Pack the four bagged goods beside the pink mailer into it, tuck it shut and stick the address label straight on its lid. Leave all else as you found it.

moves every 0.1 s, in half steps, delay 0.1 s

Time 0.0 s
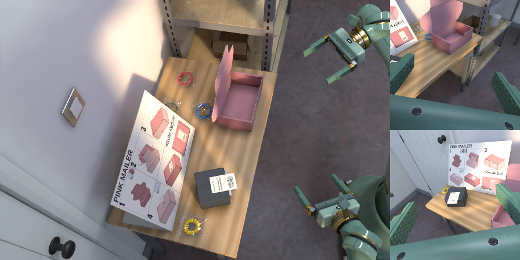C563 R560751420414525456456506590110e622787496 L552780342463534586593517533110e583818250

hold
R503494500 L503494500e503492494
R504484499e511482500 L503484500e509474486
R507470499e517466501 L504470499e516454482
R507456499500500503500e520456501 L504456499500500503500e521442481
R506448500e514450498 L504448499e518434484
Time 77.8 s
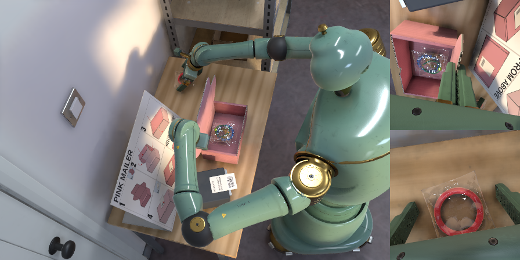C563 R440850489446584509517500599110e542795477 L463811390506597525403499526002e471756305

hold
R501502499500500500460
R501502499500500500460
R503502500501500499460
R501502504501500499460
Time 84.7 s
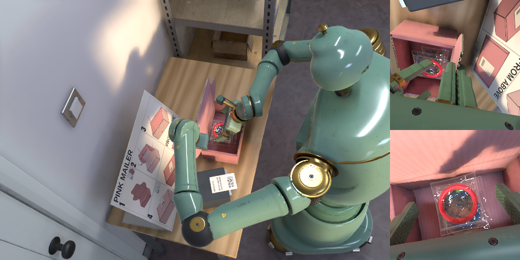C563 R483829417447584513523500597110e543799474 L463811390506597525403499526002e471756305

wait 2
R500498500 L501500501
R500494500
R500490500e500486503 Le501498501
R501486501e501476504 Le503494500
R501482501e503470503 Le504490502
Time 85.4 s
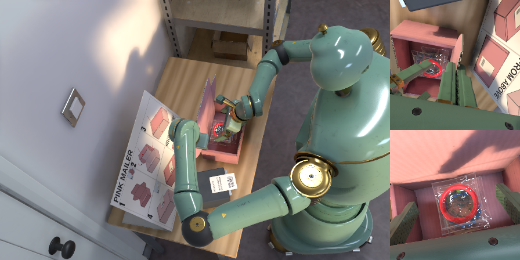C563 R483828417447584513523500597110e543798474 L463811390506597525403499526002e471756305

R501480499e503468503 Le504490502
R501476499e503464500 Le506488503
R501472499e504460502 L501502499e506486503
R500468500e504456502 Le507482502
R501466501e506454500 Le507482505
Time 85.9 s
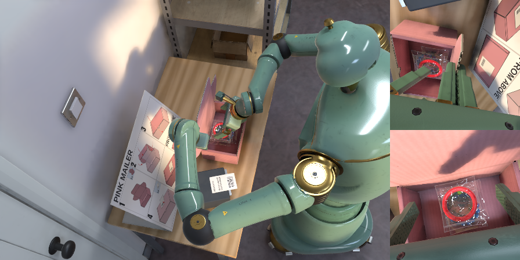C563 R483822417447584513523500597110e543788474 L463811390506597525403499526002e473753306

R501464501e508452500 Le508482506
R500460500e507448499 Le508480506
R500458500e507446499 Le508478506
R500458500e507446499 Le508478509
R501456501e507444499 Le508478509
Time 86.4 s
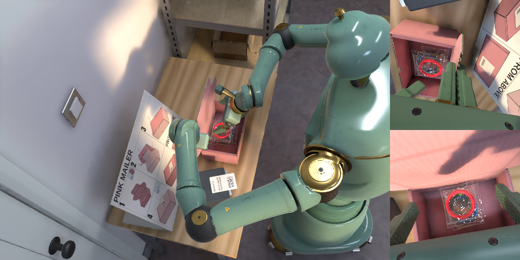C563 R483812417447584513523500597110e545775474 L463811390506596526403499526002e475748307

R501454501e507444499 Le508478509
R500454500e507444499 L501502501e508478509
R500454500e506444497 Le509476510
R500452500e507444499 Le509476510
R501452501e507444499 Le509476510
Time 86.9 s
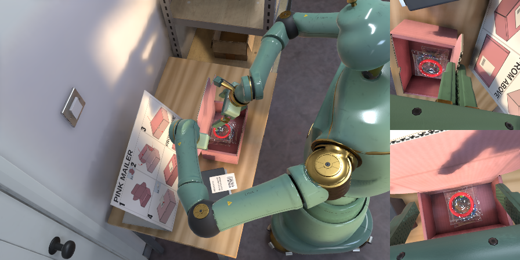C563 R483801417447584513523500597110e546760474 L463811390506596526403499526002e477742308

R500454500e507446499 Le509478510
R500456500e506446497 Le509478510
R500456500e506448497 Le508478512
R500458500e506450500 L501500499e508478512
R501462501e506452500 Le508480512
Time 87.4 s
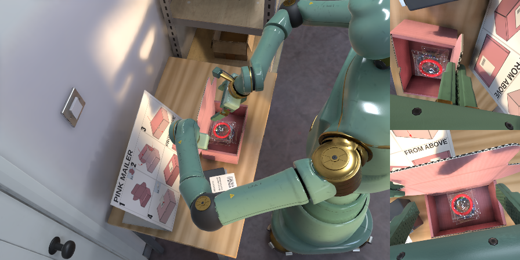C563 R483788417447584513523500597110e548746473 L463811390506596526403499526002e480735311

R500462503e507454499 L500500500e509480513
R500464500e506454497 Le509478513
R500468500e504458499 Le508480512
R500472500e504464499 Le507484510
R500476500e503470500 L500498500e505488509
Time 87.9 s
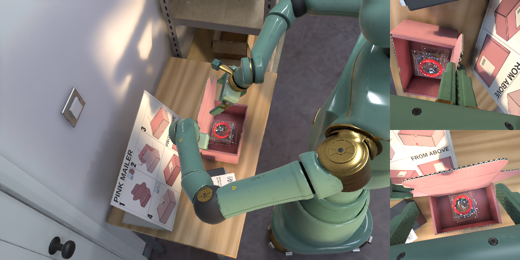C563 R483778417447584513523500597110e549733472 L463811390506596526403499526002e482730314

R500478500e501474499 Le504490507
R500482500e500478500 Le503490506
R500484500e500480500
R500490500e500486500
R500494500e500490500
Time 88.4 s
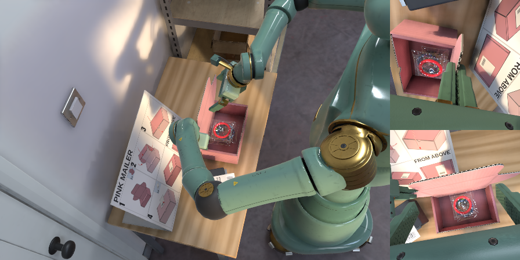C563 R483773417447584513523500597110e550727472 L463811390506596525404499526002e483727315

hold
hold
hold
R505506512494510497460
R507512526489520494460
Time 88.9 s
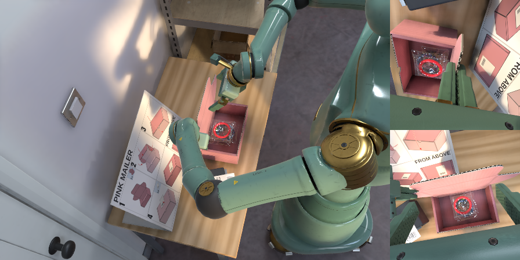C563 R483773417447584513523500597110e550726472 L463811390506597525403499526002e484727316

R510520540483532491460
R511526547479538489470
R512532554476544486500
R513534556475546485500
R513532556475546485500
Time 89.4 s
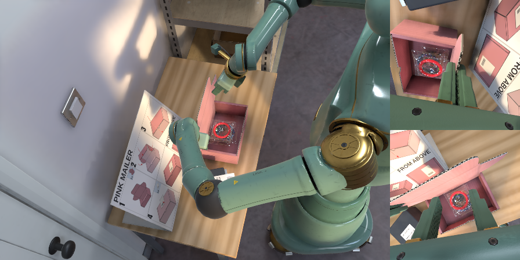C563 R485779428459590513551511586040e554728477 L463811390506597525403499526002e484727316

R513532556476546486500
R513530556476546486500
R513530556475546488500
R513532556474546486500
R512532554475546485500
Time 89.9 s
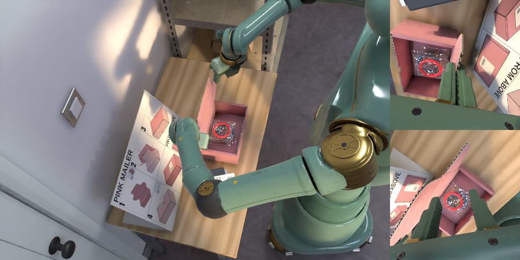C563 R488787442476597505583518553040e560731483 L463811390506597525403499526002e484727316

R511530553476546486500
R509528549476544486500
R498524540476544486500
R485516525476546486500
R469508507476544486500
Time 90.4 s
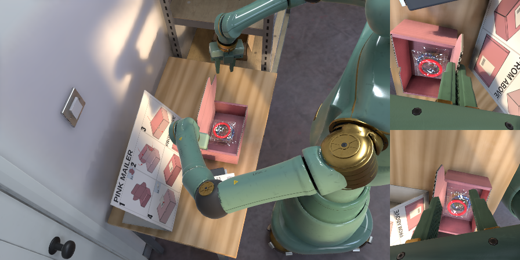C563 R489795456489599490599513511040e564734485 L463811390506597525403499526002e484727316

R459500494479540489500
R462498489485530492500
R473496492489520494500
R486496497494510497500 L503498500
R496498498
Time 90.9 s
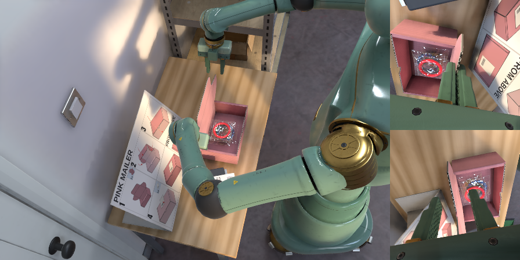C563 R481797455493597475598501478040e556733477 L463811390506597525403499526002e484727316

hold
hold
hold
Le509524495
Le517540489
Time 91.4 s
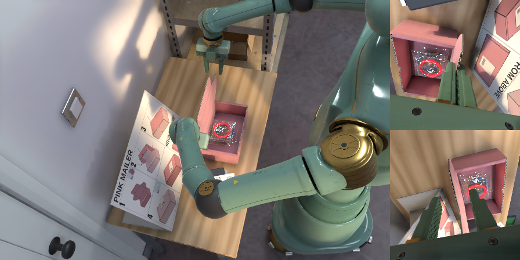C563 R480796455493597475597501476040e555733476 L463811390506597525403499526002e484727316

Le522546488
Le523546492
L501500501e526548495
Le528548498
L501498501e528548501
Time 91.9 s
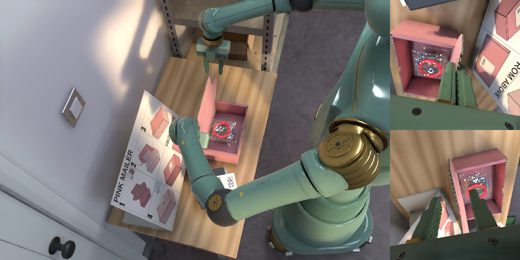C563 R480796455493597475597501477040e555733476 L463811390506597525404499526002e489738314

Le531548504
Le532548508
Le535546511
L500500500
hold
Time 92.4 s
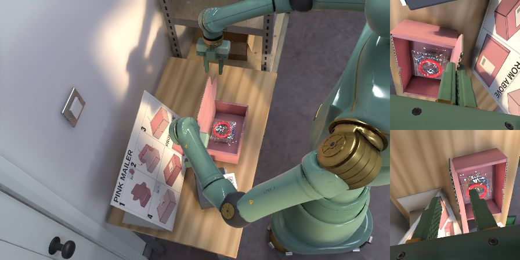C563 R480796455493597475597501477040e555733476 L463811390506597524403500526002e497751316

Le506506500
hold
hold
R499514496500500500495
R498532491
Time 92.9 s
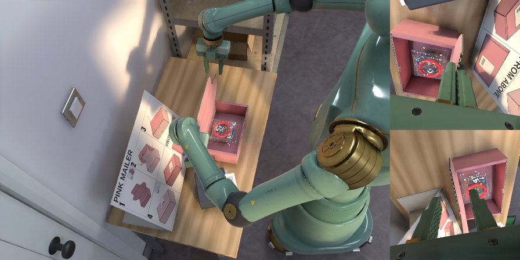C563 R480797455493597475597501477040e555733476 L463811390506597525403499526002e499753316

R498538489
R498534489
R499532490500502500500
R499530490
R499526493
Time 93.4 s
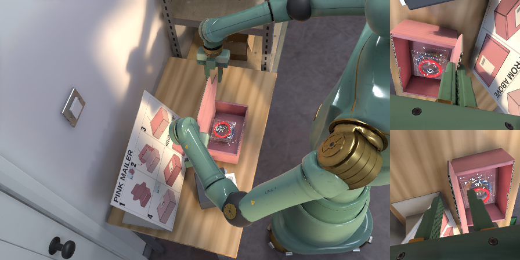C563 R479806452494596474597500476035e553736470 L463811390506597525403499526002e499753316

R499524493
R500514497
hold
hold
hold
hold
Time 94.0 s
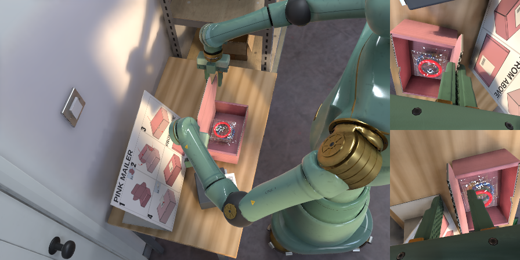C563 R479810451493596475597500476035e552738467 L463811390506597525403499526002e499753316

hold
R500498497
hold
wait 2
R500498500500500500465
hold
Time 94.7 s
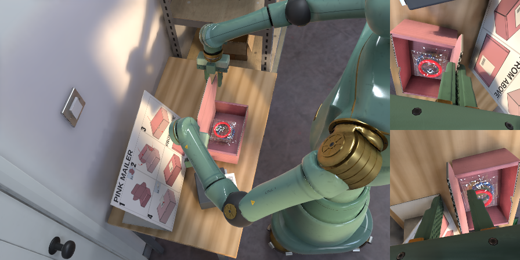C563 R479810451493596475597500476033e552738467 L463811390506597525403499526002e499753316

hold
R503500500
R506500500500504500500 L504498499501496501500
R510500499500512500500 L508498500501488501500
R514500501500522500500 L514498501501478499500
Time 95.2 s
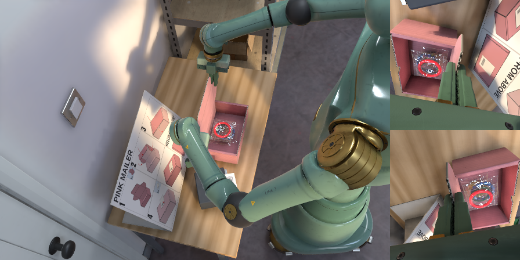C563 R479810451493596475596500474002e553738467 L463811390505597525403499524002e499753316

R518500499500532500500 L518498502501468499500
R520500498500538500500 L521498502501462499500
R520500495500538500500 L521498502501462499500
R519500494500538500500e524500529 L520498504500462500500
R519500494500538500500 L520498504500462500500
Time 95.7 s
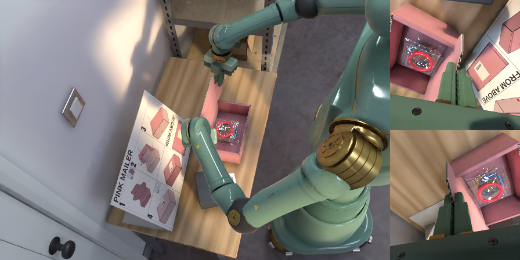C563 R483810451486596478586500449002e560741476 L467811391498597525400499497002e501755312

R517500492500538500500 L520498504501462499500
R517500492501538501500 L521500505501462501500
R516502491503538503500 L520500506501462501500
R516502491501538504500 L520500506501462501500
R515502489501538504500 L520500506503462503500
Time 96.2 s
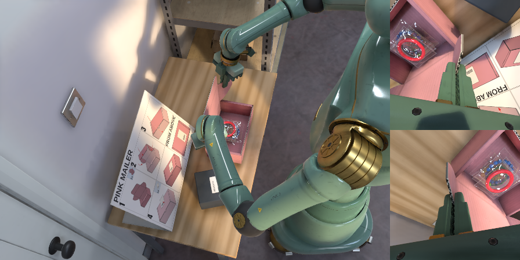C563 R488810449478596484563501422002e566741482 L472811391488596524407498463002e505757311

R515502489500536503500 L519500509503462503500
R513502488501536504500 L519500509503462503500
R512502486500536506500 L517500509503464503500
R512502486500536506500 L517500509506464503500
R511504485500536506500 L518502511506464503500
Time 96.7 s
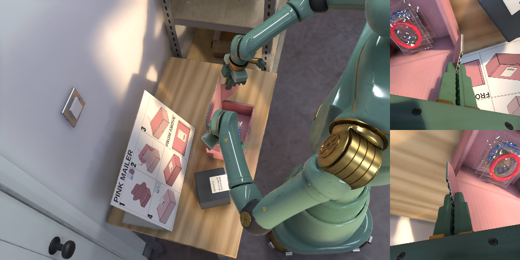C563 R492810447470595494529503404002e571744484 L477811393475595519429496430002e509762313

R509504486500536508500 L516502512504464504500
R508504485500536508500 L516502512505464506500
R508506485498536510500 L516502512507466505500
R509506483500536511500 L516502512508466506500
R511508482499532514500 L518504511508468509500
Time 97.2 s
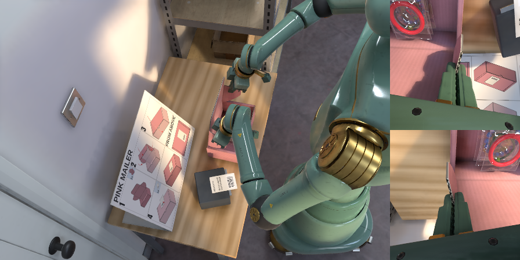C563 R494811444463593503497502400002e574748482 L480812395465593514454496411002e516768317

R512512481499530517500 L519508509511470515500
R515516481500526524500 L524510508512474519500
R519518482503520527500 L525512507513480523500
R520524484503512530500 L525516504513486529500
R522528485506506533500e543530490 L527520503511494533500
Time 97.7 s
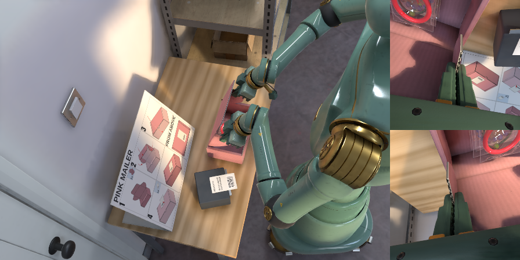C563 R498814441445582516468497405002e581757479 L485815396445583511483501402002e526773319

R523530487507502534500 L527524500510498534500
R522532488509500533500 L524526500510502534500
R519534488511496533500 L523528498507504534500e514504492
R519534491511496533500 L521528499506504536500e514504501
R517534492514492530500 L520528501503506535500e514506506
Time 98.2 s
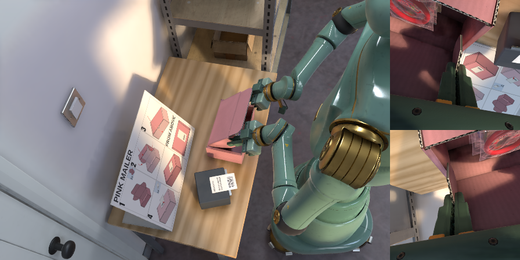C563 R503820439421557523467493406003e594764476 L490821394421559517484506402002e533775315

R516532494519488526500 L517526498497512535500
R513528493520486522500 L513524496493514531500
R509522495518488513500 L509518498490512525500
R506514495512490508500 L506512500492508515500
hold
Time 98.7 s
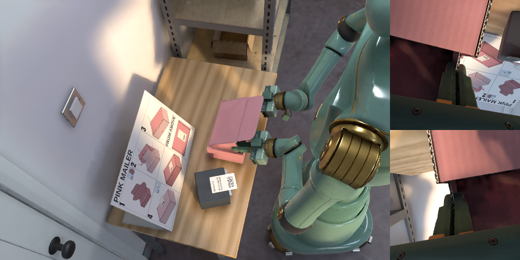C563 R506826439409534523475500403003e599768471 L494827393409535523475498403002e535776316

hold
hold
R500506494503496497522 L500500506497502500523
hold
L500500503
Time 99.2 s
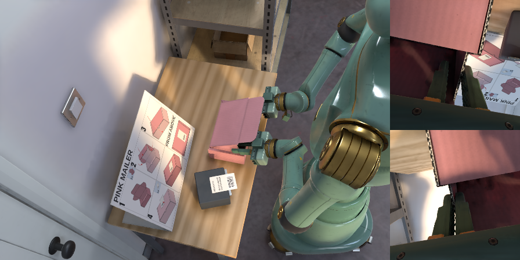C563 R506827439408534522477501403019e599769471 L494827394409534524474497403025e536776316

hold
R511494498 L512496495
R531486493e519496512 L532488490
R544480486497500497500e528494518 L535482482500502494500
R543474479491498490500e527490524 L519476474502506485500
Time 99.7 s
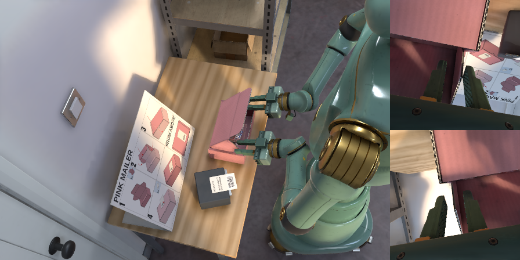C563 R510825438409535521478502403025e600768472 L498825392409535524473497404025e537776315

R530468470482496478500e517484530 L486476467504512472500
R513464464474492466500e497474538 L449476463507518461500
R503460459468490459500e480468540 L427476459508522452500
R500456456465488456500e467464538 L421474459509524448500
R503454453464488457500e458462534 L426472464509524448500
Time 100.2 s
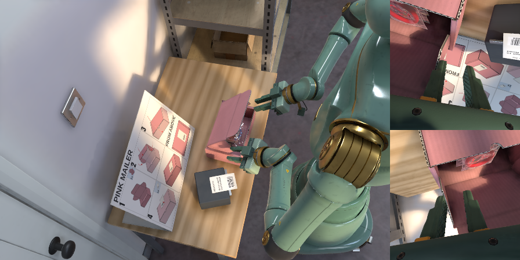C563 R516817430418557509482489402025e603763481 L491820384426557536463510408025e523765297

R503454453462488456500 L433470475508524447500
R503454453464488455500 L446470506505524449500
R503450453464488455500 L460470551502528452500
R505448452462488456500 L475482583498532453500
R505448455464488457500 L486498597498532456500
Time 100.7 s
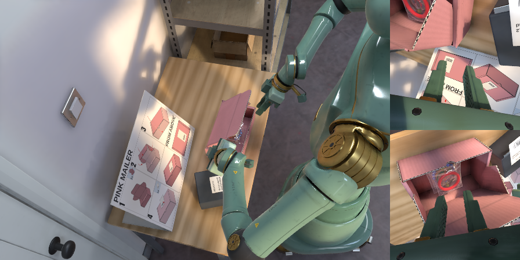C563 R518804416451583474483462409025e590753488 L475813386473581552453536420025e501741289

R503450456465488456500 L492512600498530456500
R499450457465488456500 L493520599497528459500
R492450461466490458500 L495520595497526462500
R483452464466490458500 L499520588499526463500
R465454467471492459500 L503514574500522467500
